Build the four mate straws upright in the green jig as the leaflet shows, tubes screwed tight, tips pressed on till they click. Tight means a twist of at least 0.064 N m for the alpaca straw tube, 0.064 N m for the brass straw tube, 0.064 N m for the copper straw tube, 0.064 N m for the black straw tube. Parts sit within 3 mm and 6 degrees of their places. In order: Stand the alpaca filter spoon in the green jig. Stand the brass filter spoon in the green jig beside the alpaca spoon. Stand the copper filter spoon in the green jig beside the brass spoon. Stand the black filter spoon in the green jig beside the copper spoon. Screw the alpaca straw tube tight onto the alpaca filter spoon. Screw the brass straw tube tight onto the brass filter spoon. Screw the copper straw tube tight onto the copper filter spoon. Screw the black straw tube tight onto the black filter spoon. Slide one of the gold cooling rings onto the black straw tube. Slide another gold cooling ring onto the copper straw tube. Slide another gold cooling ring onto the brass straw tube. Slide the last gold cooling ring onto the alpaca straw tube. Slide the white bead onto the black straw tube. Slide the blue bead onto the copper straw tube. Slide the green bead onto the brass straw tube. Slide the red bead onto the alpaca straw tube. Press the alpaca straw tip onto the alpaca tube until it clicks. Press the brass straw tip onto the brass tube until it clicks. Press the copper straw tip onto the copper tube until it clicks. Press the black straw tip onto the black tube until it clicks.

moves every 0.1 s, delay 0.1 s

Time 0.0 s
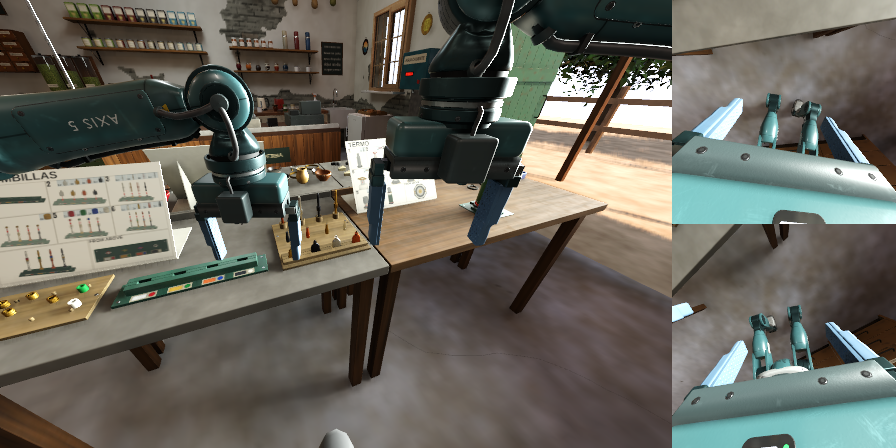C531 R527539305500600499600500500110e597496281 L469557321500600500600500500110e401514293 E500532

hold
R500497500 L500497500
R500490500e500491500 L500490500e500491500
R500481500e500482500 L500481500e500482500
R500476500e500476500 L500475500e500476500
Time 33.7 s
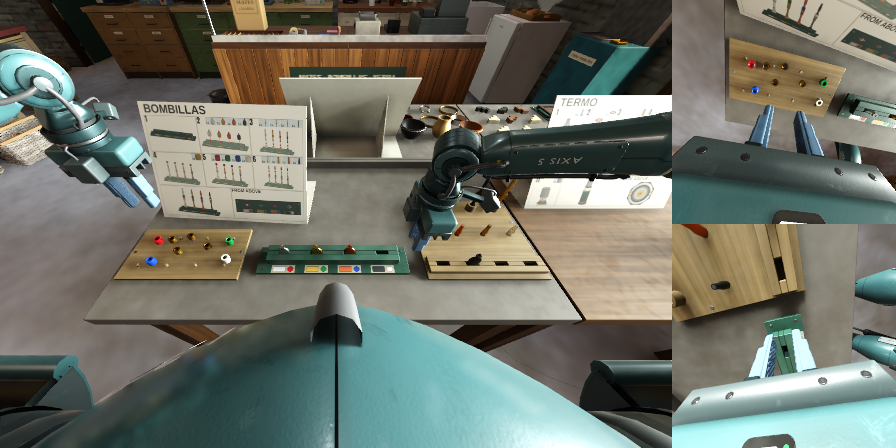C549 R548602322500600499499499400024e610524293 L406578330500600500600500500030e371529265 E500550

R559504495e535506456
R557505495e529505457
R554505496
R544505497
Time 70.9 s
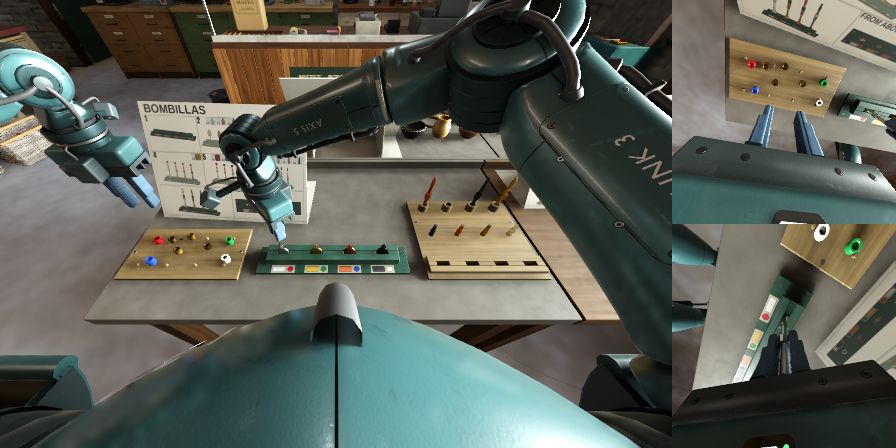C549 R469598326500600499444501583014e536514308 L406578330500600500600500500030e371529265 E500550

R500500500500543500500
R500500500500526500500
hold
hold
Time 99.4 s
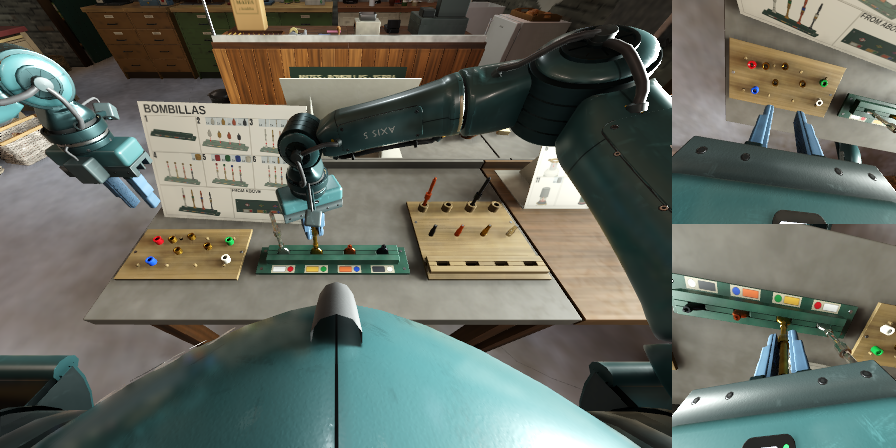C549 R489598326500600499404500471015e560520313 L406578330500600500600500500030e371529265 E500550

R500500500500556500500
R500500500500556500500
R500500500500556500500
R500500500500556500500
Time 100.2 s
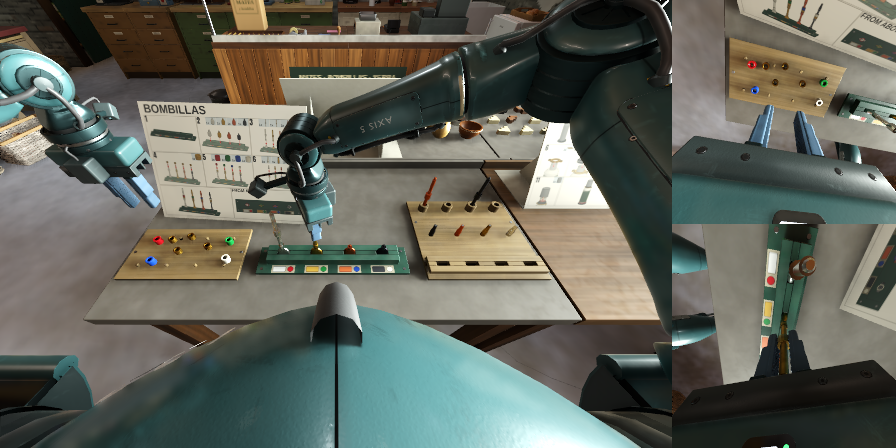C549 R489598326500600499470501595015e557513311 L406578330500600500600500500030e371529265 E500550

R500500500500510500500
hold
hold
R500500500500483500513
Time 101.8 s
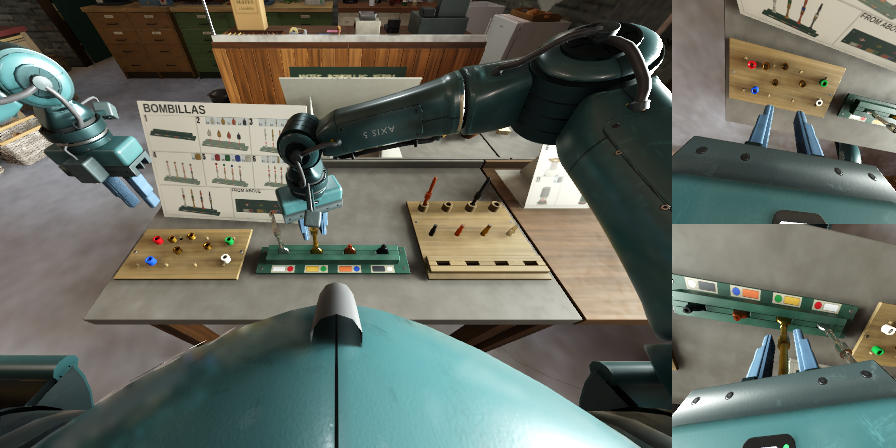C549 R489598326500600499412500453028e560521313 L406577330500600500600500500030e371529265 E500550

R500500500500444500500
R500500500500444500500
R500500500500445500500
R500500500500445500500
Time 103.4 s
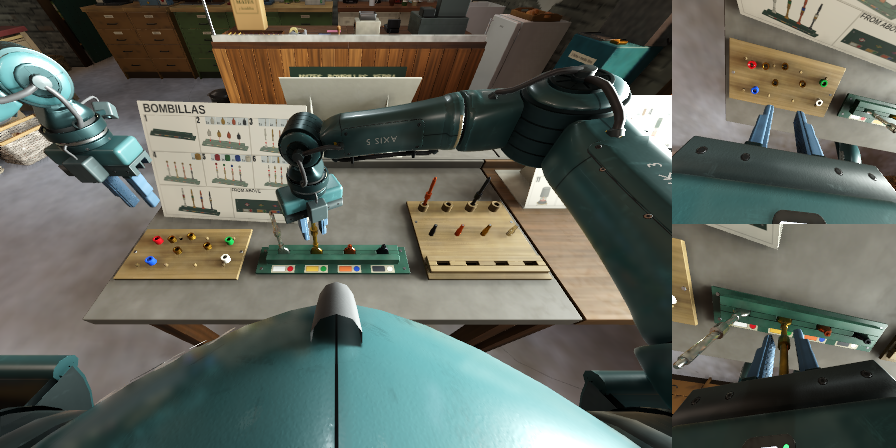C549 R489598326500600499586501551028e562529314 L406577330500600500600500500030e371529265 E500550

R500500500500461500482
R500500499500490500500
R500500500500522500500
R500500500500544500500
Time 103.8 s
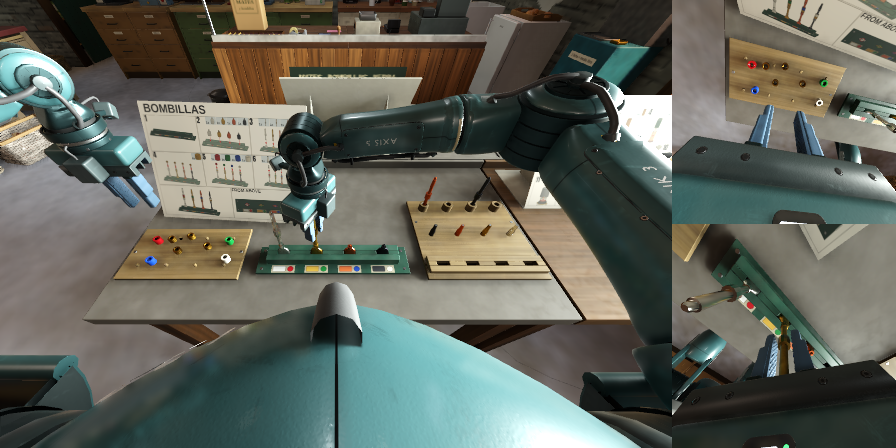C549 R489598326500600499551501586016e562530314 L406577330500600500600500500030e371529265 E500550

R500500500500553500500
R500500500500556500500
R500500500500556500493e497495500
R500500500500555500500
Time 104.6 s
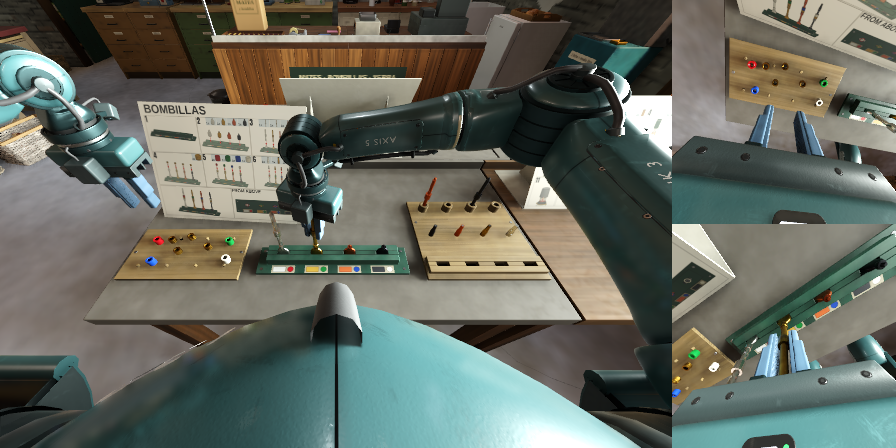C549 R489598326500600499590500456015e562528314 L406578330500600500600500500030e371529265 E500550

R500500500500555500500
R500500500500556500500
R500500500500556500500
R500500500500556500500
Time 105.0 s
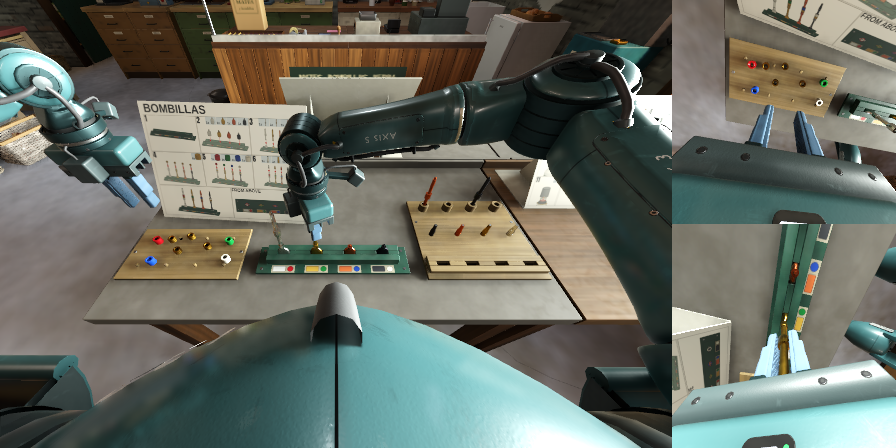C549 R489598326500600499541499409015e561525314 L406577330500600500600500500030e371529265 E500550

R500500500500555500500
R500500500500555500500e497492499
R500500500500556500500
R500500500500556500500
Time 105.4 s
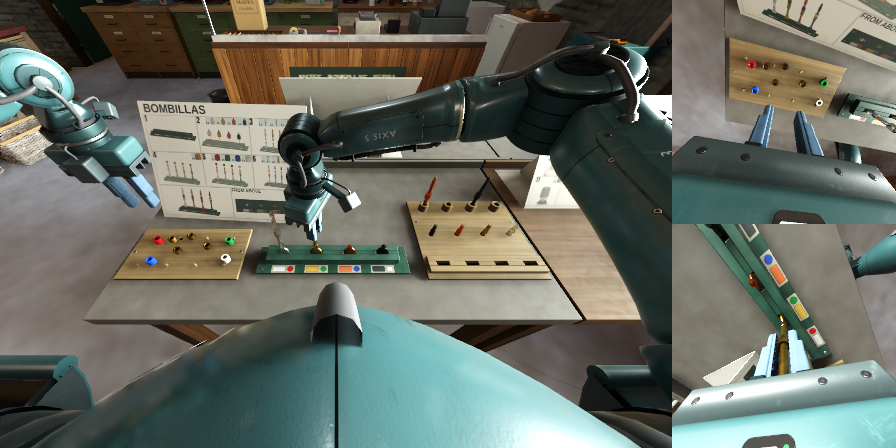C549 R489598326500600499455499411015e561523313 L406577330500600500600500500030e371529265 E500550

R500500500500555500500
R499500500500555500500
R499500500500556500500
R500500500500556500500
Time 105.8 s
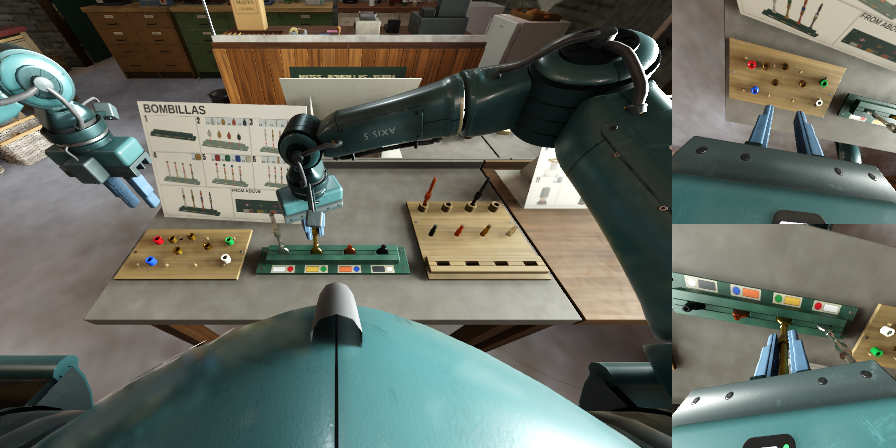C549 R489598326500600499408500460015e560521313 L406578330500600500600500500030e371529265 E500550

R500500500500556500500e497488497
R500500500500556500500
R500500500500556500500
R500500500500555500500
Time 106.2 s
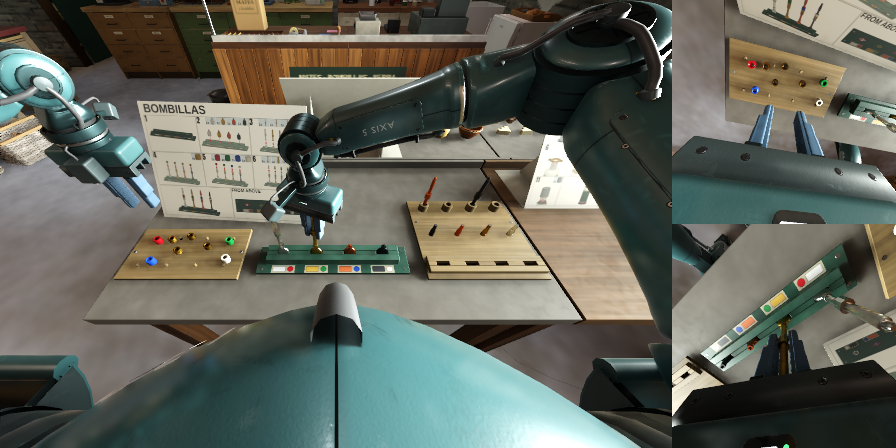C549 R489598326500600499412501548015e558517312 L406578330500600500600500500030e371529265 E500550

R500500500500554500500
R500500500500550500500
R500500500500542500500
R500500500500526500500
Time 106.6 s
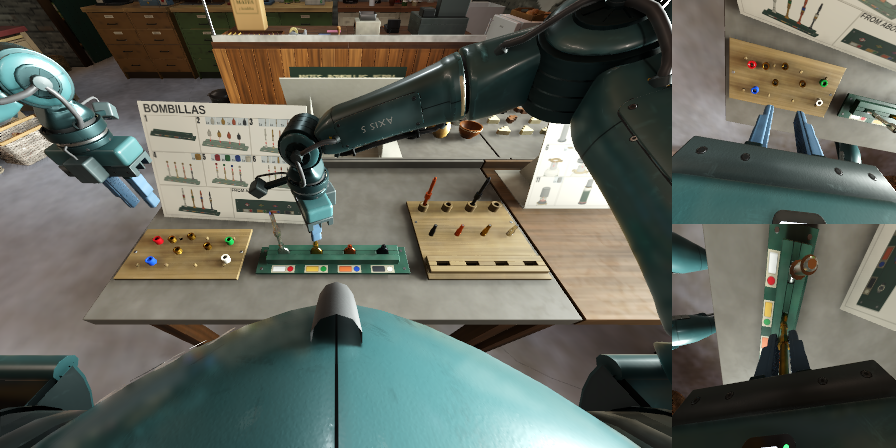C549 R489598326500600499470501595015e557513311 L406577330500600500600500500030e371529265 E500550

hold
hold
hold
R500500500500483500513
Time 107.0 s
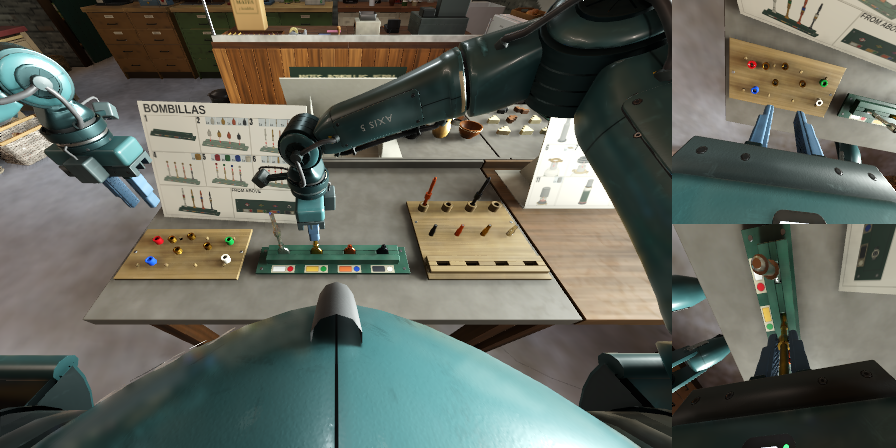C549 R489598326500600499492501600015e556512311 L406578330500600500600500500030e371529265 E500550

R500500500500466500500
R500500500500453500500
R500500500500448500500
R500500500500445500500
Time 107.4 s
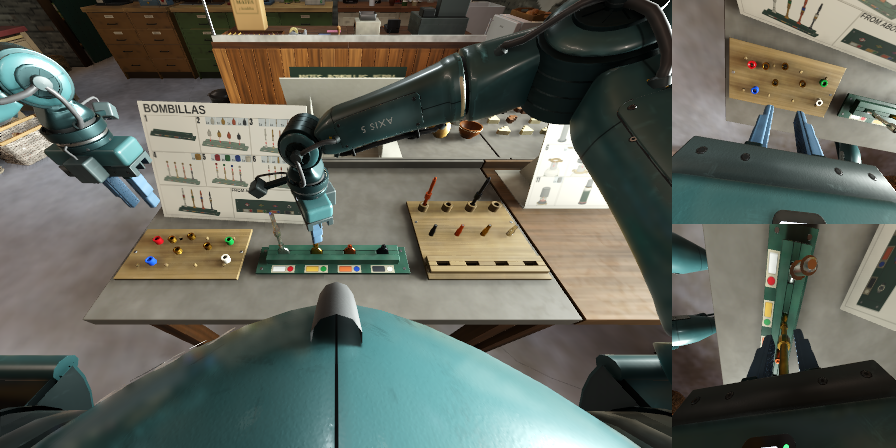C549 R489598326500600499453501589028e557514311 L406578330500600500600500500030e371529265 E500550

R500500500500445500500
R500500500501444500500
R500500500501444500500
R500500500500444500500
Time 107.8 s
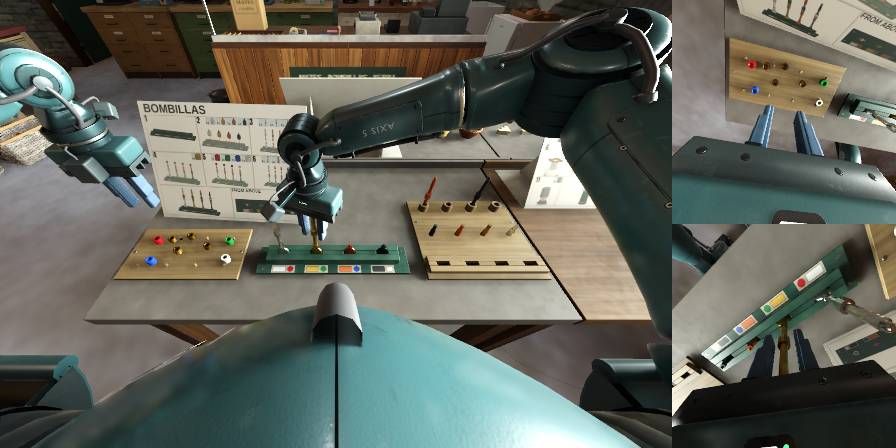C549 R489598326500600499404500529028e559518312 L406578330500600500600500500030e371529265 E500550

R500501500500444500500
R500500501500445500500
R500500500500444500500e501504501
R500500500500444500500
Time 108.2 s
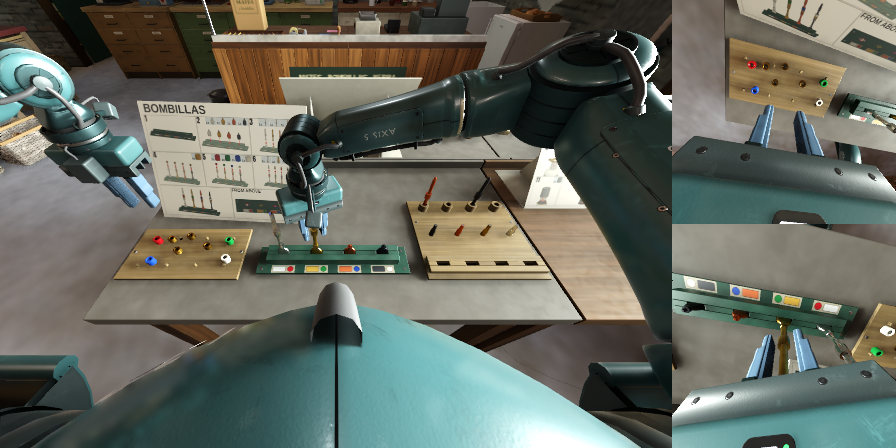C549 R489598326500600499408500461028e560522313 L406578330500600500600500500030e371529265 E500550

R500500499500444500500
R500500500500445500500
R500500500500445500500
R500500500500444500500
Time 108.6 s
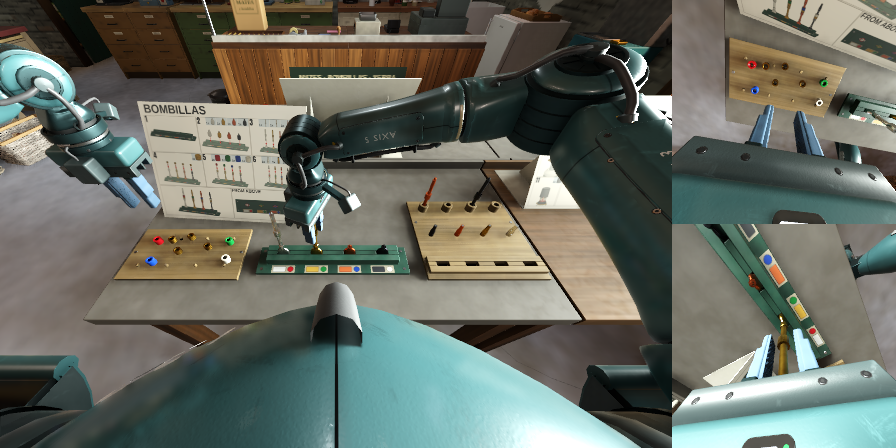C549 R489598326500600499473499404028e561524314 L406578330500600500600500500030e371529265 E500550

R500500500500444500500
R500500500500445500500
R500500500500444500500
R500501500500444500500
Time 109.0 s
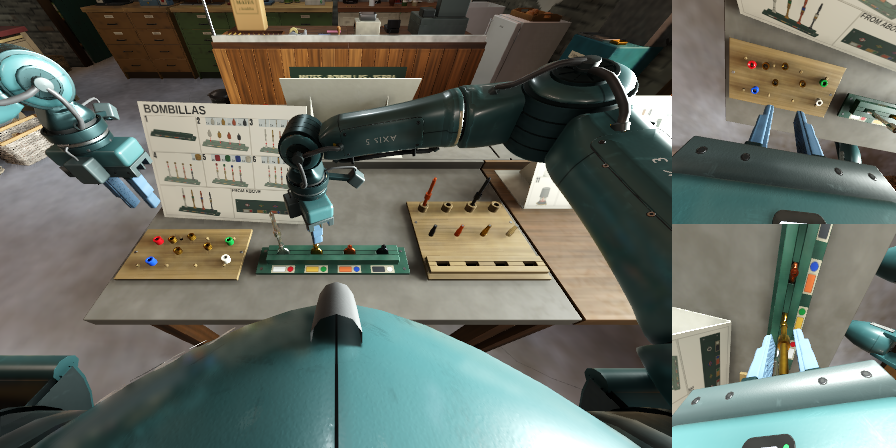C549 R489598326500600499549500413028e562527314 L406578330500600500600500500030e371529265 E500550

R500500500500445500500e499500500
R500500500500444500500
R500500500500444500500
R500500500500445500500
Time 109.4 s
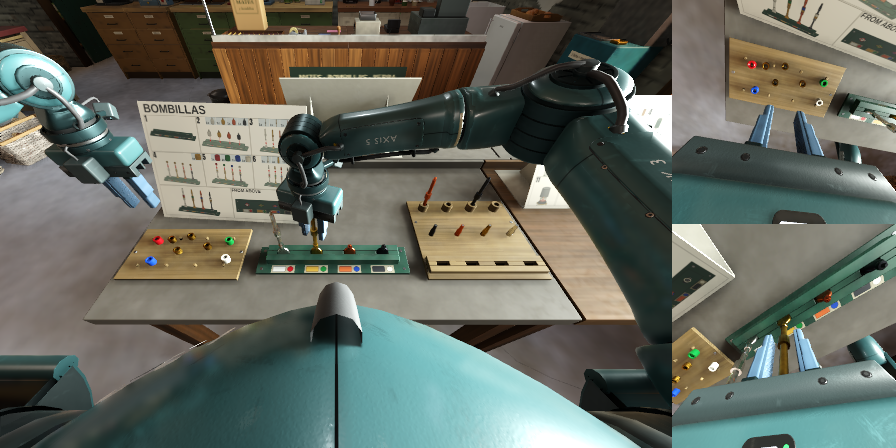C549 R489598326500600499597500475028e562527314 L406578330500600500600500500030e371529265 E500550

R500500501500445500500
R500500500500444499500
R500500500500445499500
R499500500500450500500
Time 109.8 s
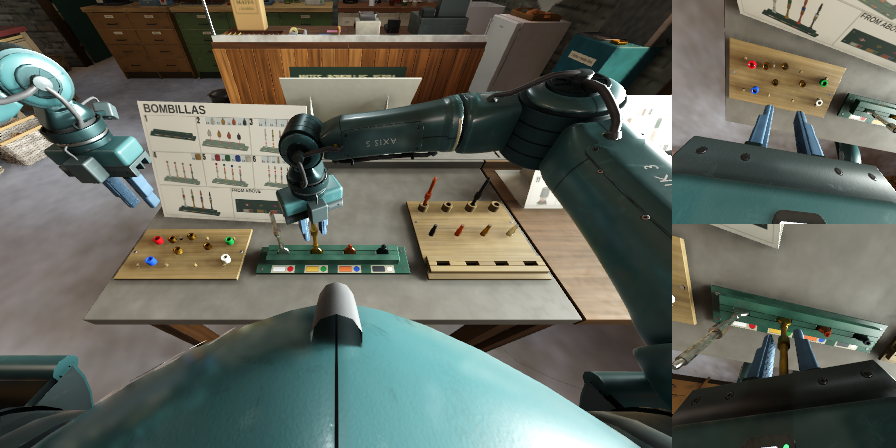C549 R489598326500600499590501543028e562530314 L406578330500600500600500500030e371529265 E500550

R500500500500461500482
R500500500500491500500
R500500500500522500500
R500500500500544500500e498496500
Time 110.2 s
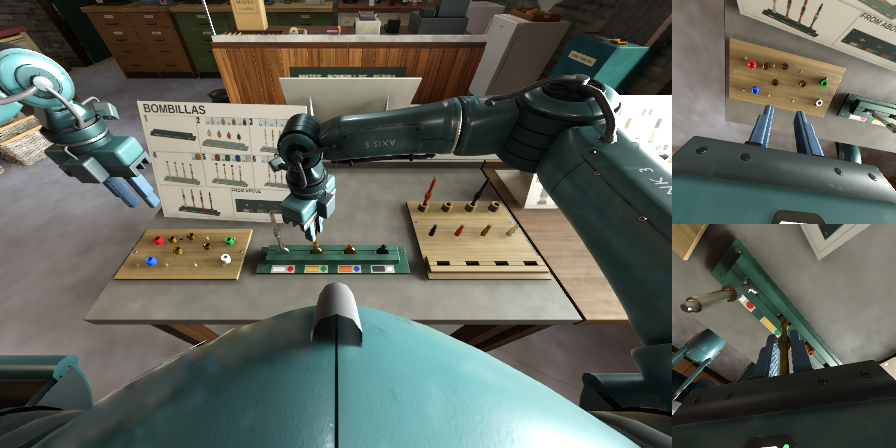C549 R489598326500600499550501586015e562531314 L406578330500600500600500500030e371529265 E500550

R500500500500553500500
R500500500500556500494
R500500500500556500500
R500500500500556500500
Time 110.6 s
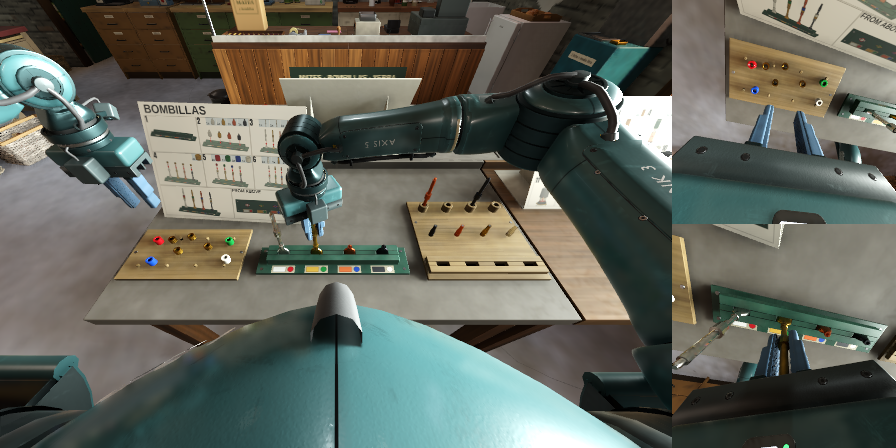C549 R489598326500600499594500534014e562530314 L406578330500600500600500500030e371529265 E500550

R500500500500555500500e500493499
R500500500500555500500
R500500500500556500500
R500500500500556500500
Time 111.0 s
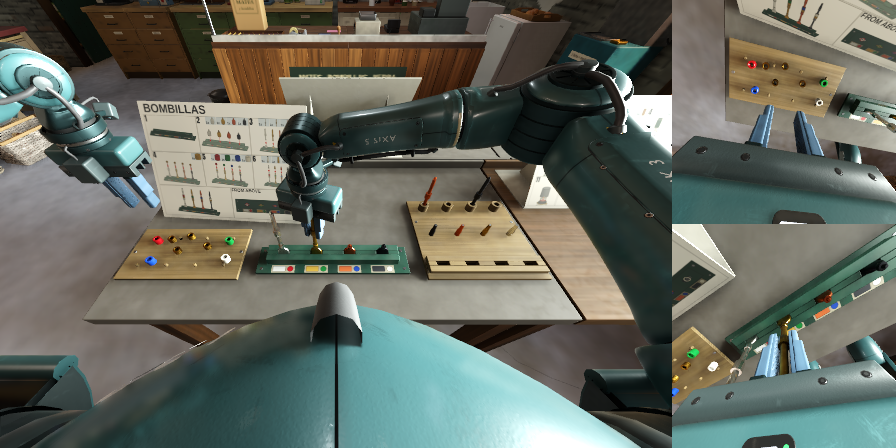C549 R489598326500600499590499457014e562527314 L406577330500600500600500500030e371529265 E500550

R500500500500556500500
R500500500500556500500
R500500500500556500500
R500500500500556500500
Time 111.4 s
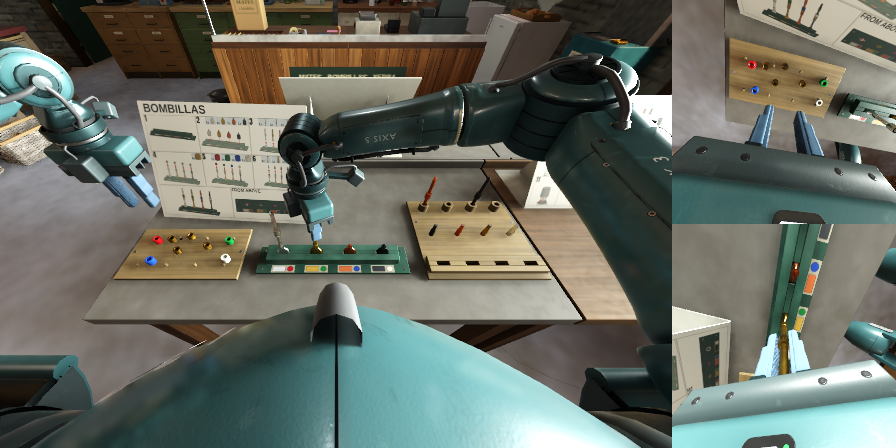C549 R489598326500600499532499405014e561526314 L406577330500600500600500500030e371529265 E500550

R500500500500556500500e497492499
R500500500500556500500
R500500500500555499500
R500500500500556500500
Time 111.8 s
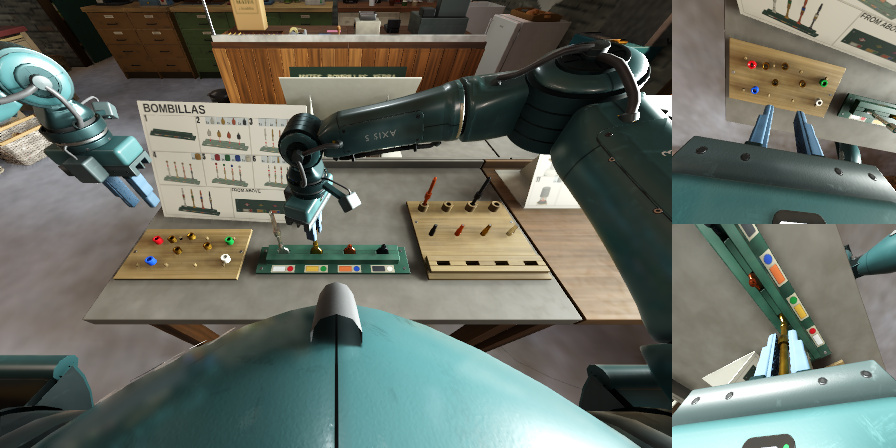C549 R489598326500600499455499411014e561523313 L406577330500600500600500500030e371529265 E500550

R500500500500556500500
R500500500500556500500
R499500500500556499500
R500500500500556500500
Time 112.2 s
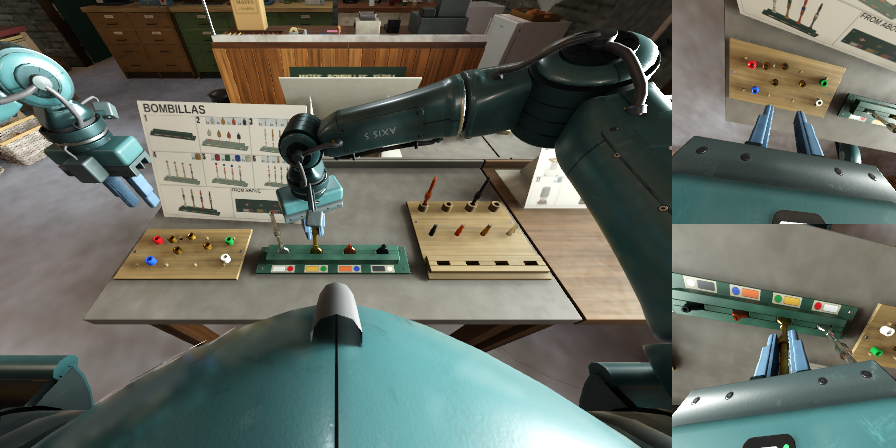C549 R489598326500600499405499470015e560521313 L406577330500600500600500500030e371529265 E500550

R500500500500556500500e496489498
R500500500500555500500
R500500500500556500500
R500500500500556500500
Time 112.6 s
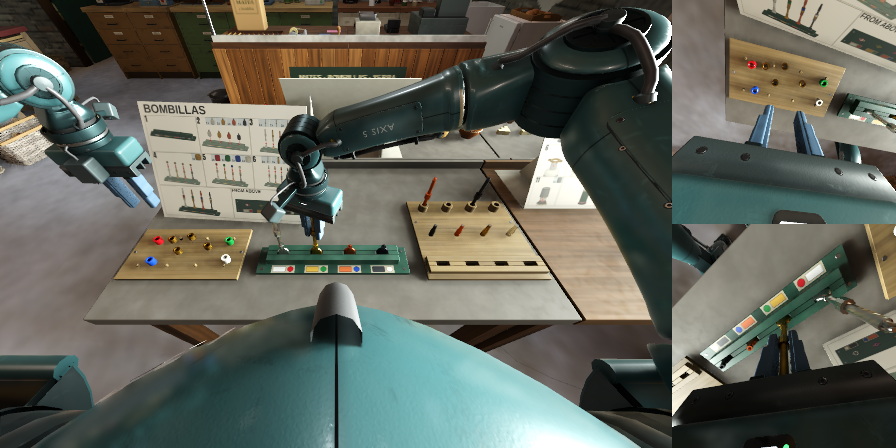C549 R489598326500600499408500538015e558518312 L406578330500600500600500500030e371529265 E500550

R500500500500555500500
R500500500500550499500
R500500500500542499500
R500500500500526500500
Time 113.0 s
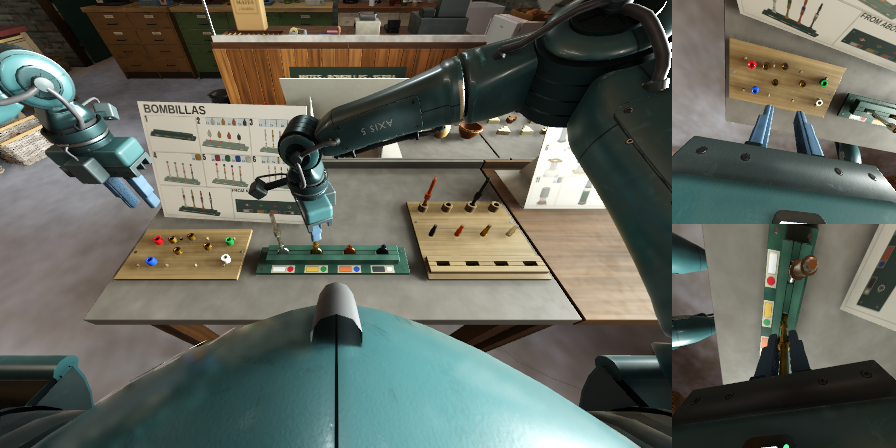C549 R489598326500600499469501595015e557514311 L406578330500600500600500500030e371529265 E500550

hold
hold
R500500500500500500500
R500500500500497500513
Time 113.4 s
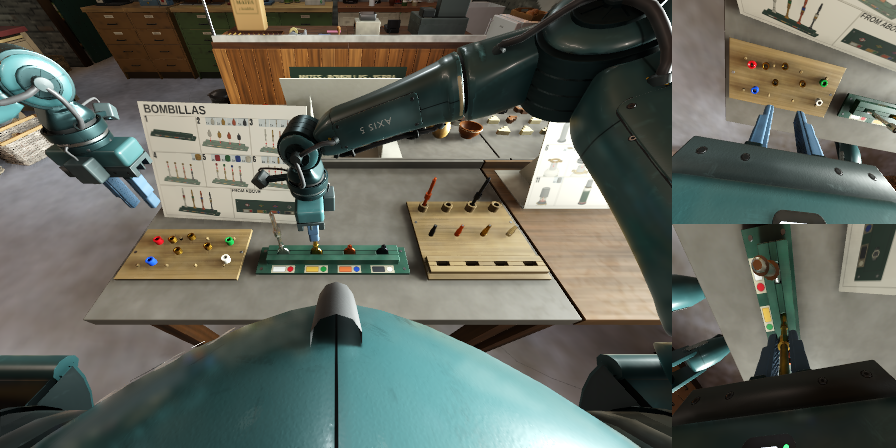C549 R489598326500600499492501600015e556513311 L406578330500600500600500500030e371529265 E500550

R500500500500484500500
R500500500500467500500
R500500500500455500500
R500500500500448500500
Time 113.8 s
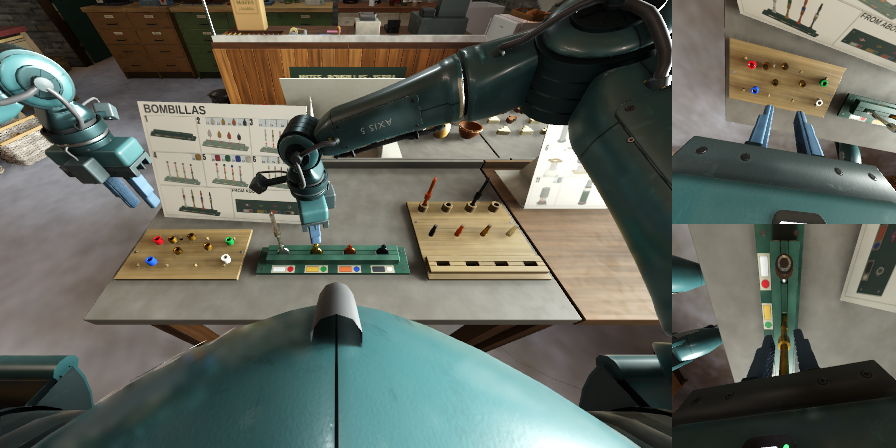C549 R489598326500600499477501597028e557514311 L406578330500600500600500500030e371529265 E500550

R500500500500445500500
R500500500500444500500
R500500500500444500500
R500500500500444500500
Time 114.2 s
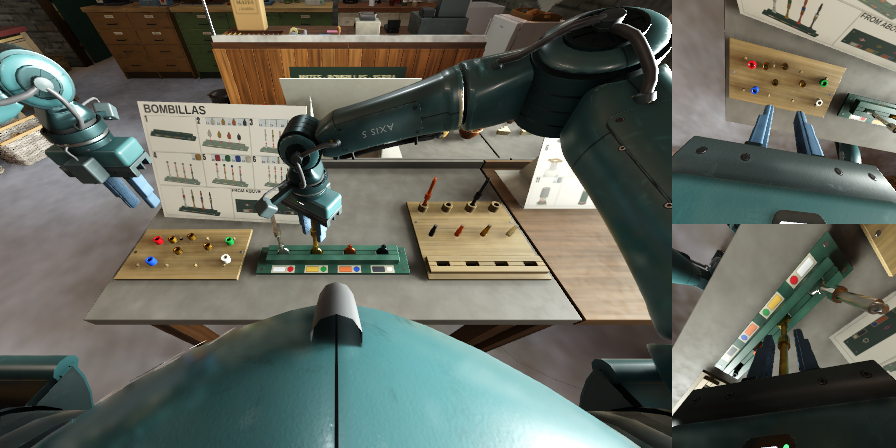C549 R489598326500600499412501548028e559518312 L406578330500600500600500500030e371529265 E500550

R500501500500445500500
R500500500500445500500
R500500500500444500500e501505501
R500500500500444500500
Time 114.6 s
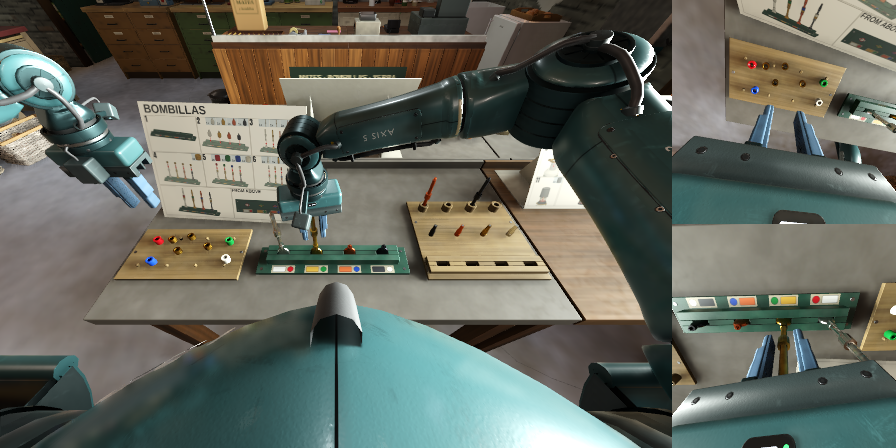C549 R489599326500600499404500470028e560522313 L406578330500600500600500500030e371529265 E500550

R500500500500444500500
R500500500500445500500
R500500500500444500500
R500500500500445500500
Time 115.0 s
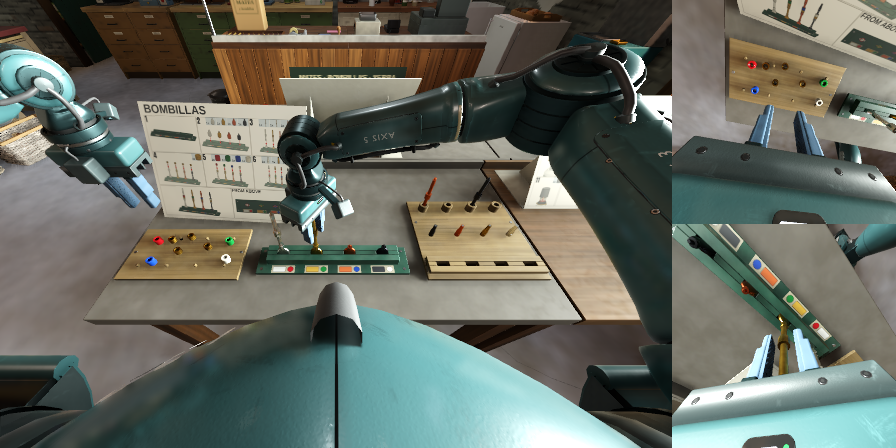C549 R489598326500600499455500411028e561524314 L406578330500600500600500500030e371529265 E500550

R500501500499445500500
R500500500499444500500e501502500
R500500500500444500500
R500500500500444501500
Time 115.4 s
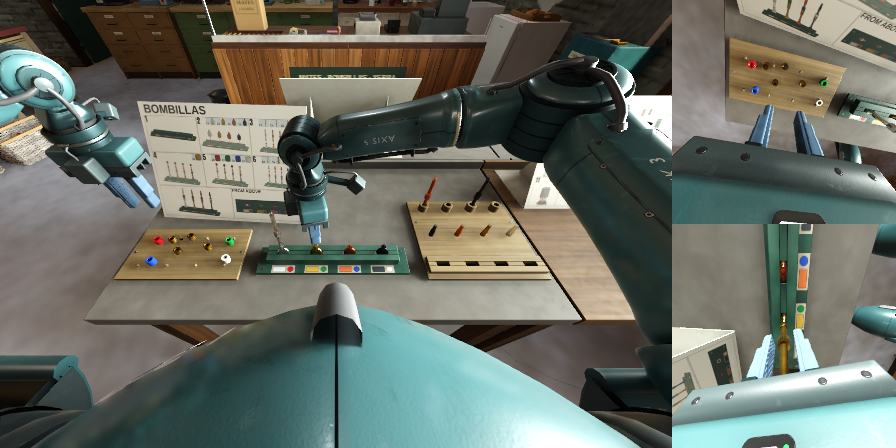C549 R489599326500600499522499403028e561527314 L406578330500600500600500500030e371529265 E500550

R500500500500444500500
R500500500500444500500
R500500500500444500500
R500500500500445500500
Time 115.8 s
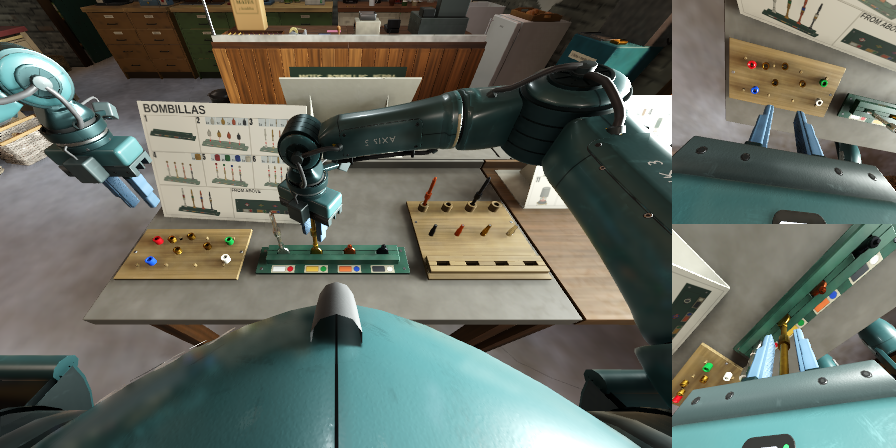C549 R489598326500600499590500457028e562528314 L406577330500600500600500500030e371529265 E500550

R500500500500445500500
R500500500500444500500
R500500500500444500500
R500500500500445500500e500501500
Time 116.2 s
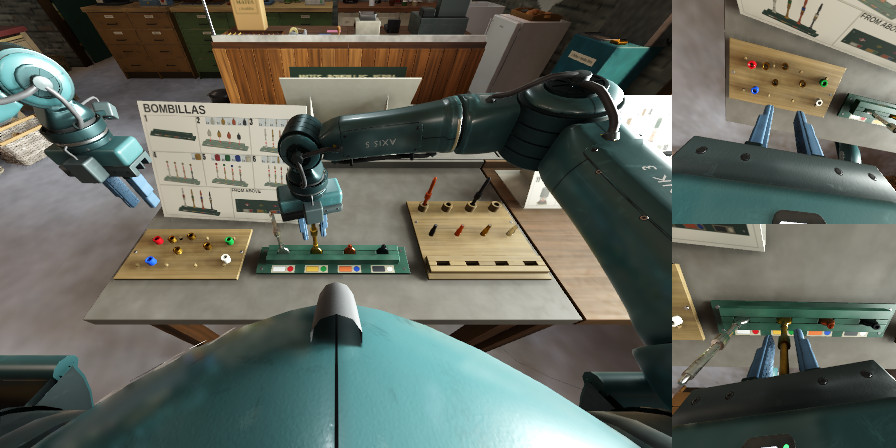C549 R489598326500600499594500534028e562530314 L406578330500600500600500500030e371529265 E500550

R500500500500450500500
R500500500500461500482
R500500500500490500500
R500500500500520499500
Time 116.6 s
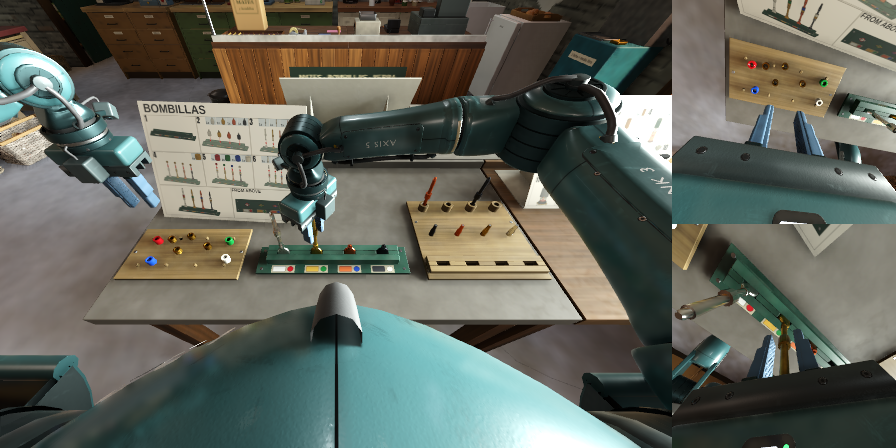C549 R489598326500600499550501587023e562531314 L406578330500600500600500500030e371529265 E500550

R500500500500541499500
R500500500500549500500
R501500500500552500494e499495500
R501500500500552500500
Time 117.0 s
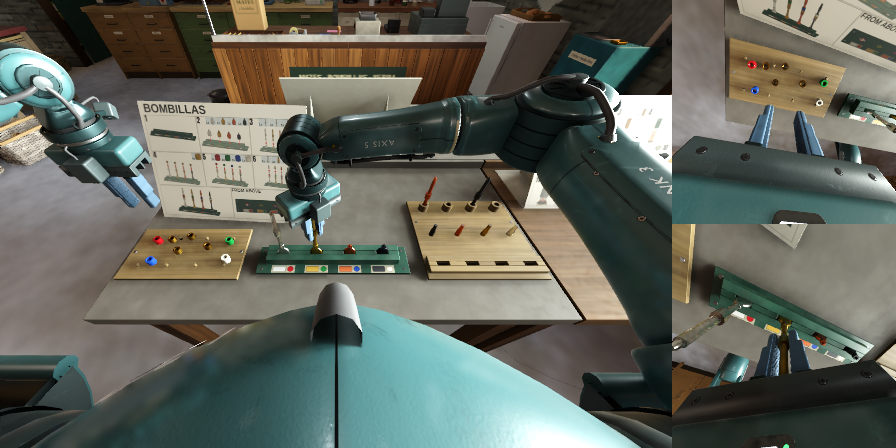C549 R489598326500600499583500555015e562530314 L406578330500600500600500500030e371529265 E500550

R500500500500553500500
R500501500500552500500
R500500500500552500500
R500500500500552500500e499493499
